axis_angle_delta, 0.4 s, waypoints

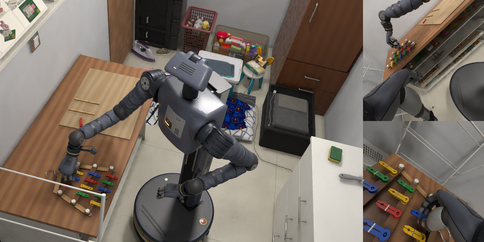R 538 -232 49, -4 -1 -100, 87 50 -4, 10, tips 13 32 126, 22 56 124, 4 58 125, -11 47 116, -21 39 60. L 199 137 35, 0 0 -100, -50 86 0, 96, tips 15 12 123, 21 -106 124, 4 -106 125, -13 -107 122, -28 -104 102. Base. Camera 870 747 1622, -49 -46 -74, -77 63 11

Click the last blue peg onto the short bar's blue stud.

right position: 0.0 0.0 -1.9; rotation: -0.31 0.95 0.00 0.6; gripper: 0.0; thumb: 0.3 0.2 -0.1; index: 0.0 -0.3 -0.1; middle: 0.0 -0.3 -0.1; ring: -0.1 0.2 0.1; little: 0.0 0.0 0.0
left position: 0.0 0.0 0.0
